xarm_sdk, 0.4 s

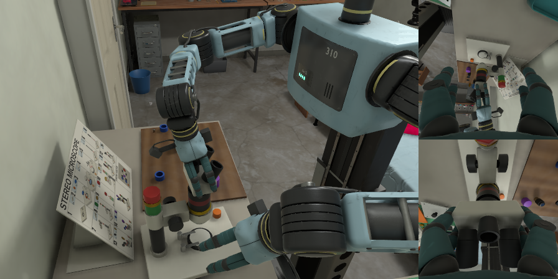R 433 17 283, -22 1 -97, -5 -100 0, 99, tips 19 -57 132, 19 58 132, -19 57 132, -19 -56 131. L 444 275 347, 6 -54 -84, 99 11 0, 112, tips 19 66 131, 19 -66 131, -19 -66 131, -19 66 131. Base. Camera 623 567 811, -29 -75 -59, -93 36 1
right.set_servo_cartesian([433.1, 17.2, 282.6, 179.9, 13.0, -3.2])
right.set_gripper_position(750)
right.move_thumb(18.6, -56.9, 131.6)
right.move_index(18.6, 57.8, 131.5)
right.move_middle(-18.6, 56.5, 131.6)
right.move_ring(-18.6, -55.6, 131.5)
left.set_servo_cartesian([443.9, 274.6, 346.8, -179.8, 33.1, 96.7])
left.set_gripper_position(850)
left.move_thumb(18.6, 66.1, 131.0)
left.move_index(18.6, -66.1, 131.1)
left.move_middle(-18.6, -66.1, 131.1)
left.move_ring(-18.6, 66.1, 131.0)
base.move(0.0, 0.0, 0.0)

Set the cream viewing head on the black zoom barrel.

right.set_servo_cartesian([432.4, 17.7, 276.2, 179.9, 12.9, -3.1])
right.set_gripper_position(636)
right.move_thumb(18.6, -24.2, 132.8)
right.move_index(18.6, 4.8, 127.4)
right.move_middle(-18.6, 4.4, 126.6)
right.move_ring(-18.6, -2.6, 125.2)
left.set_servo_cartesian([443.7, 274.5, 346.9, -179.8, 33.1, 96.7])
base.move(-0.2, -0.1, 0.0)
